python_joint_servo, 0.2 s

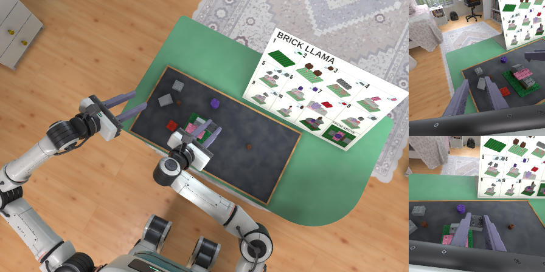R joints 104 -6 -86 72 -128 98 88, 613 48 914, 75 -21 -63, -27 -96 0, 30. L joints 103 70 -75 104 -91 64 15, 585 298 965, 73 -31 -61, -39 -92 0, 41. Torso joints 136. Camera 418 -13 1877, 16 8 -98, 40 -92 -1
right.servo_j([1.822, -0.113, -1.500, 1.248, -2.239, 1.710, 1.537])
right.gripper.move(0.030)
left.servo_j([1.804, 1.217, -1.318, 1.815, -1.587, 1.122, 0.258])
left.gripper.move(0.041)
torso.move(0.136)

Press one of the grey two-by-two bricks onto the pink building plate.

right.servo_j([1.828, -0.136, -1.479, 1.346, -2.226, 1.720, 1.554])
right.gripper.move(0.001)
